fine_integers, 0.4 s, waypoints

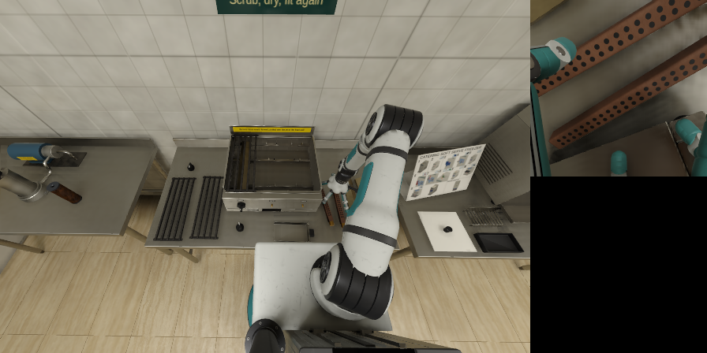R 527 -176 80, 0 0 -100, -14 99 0, 120, tips 0 -68 147, 113 -36 129, 40 55 146, -40 55 146, -113 -36 129. Base. Camera 13 186 1044, 54 0 -84, 1 -100 0
52659,-17570,8023,-2190,31339,40,12026,0,-6832,14661,11253,-3638,12927,4007,5494,14639,-3978,5523,14639,-11254,-3637,12926,0,0,0

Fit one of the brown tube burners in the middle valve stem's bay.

52566,-17510,3110,-2329,31334,35,12038,0,-6779,14694,11248,-3626,12936,4074,5492,14697,-3981,5543,14705,-11248,-3625,12936,-9,-9,0
